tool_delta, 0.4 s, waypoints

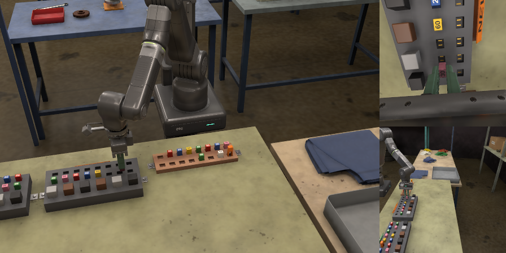R -221 894 1001, 1 100 1, -22 -1 97, 12. Base. Camera 971, 0 60 80, 100 0 0

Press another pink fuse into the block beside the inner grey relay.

R510499504500501500488 B500500500
